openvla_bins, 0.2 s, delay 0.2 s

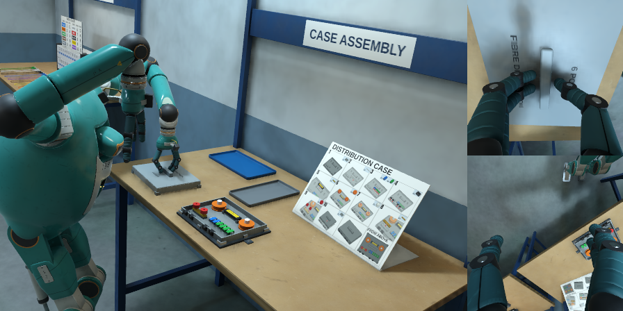R -249 -24 1156, -9 93 35, -2 -35 94, 126, tips 0 -75 146, 12 74 147, -12 74 147. L -274 54 1902, -9 93 34, -83 12 -54, 27, tips 0 22 146, 12 -21 147, -12 -22 146. Base. Camera 780, 9 -93 -34

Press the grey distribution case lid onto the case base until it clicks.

128 128 128 128 128 128 255 128 128 128 128 128 128 128 128 128 128 128 128 128 128 128 17 128 124 128 128 131 129 128 132 128 128 128 128
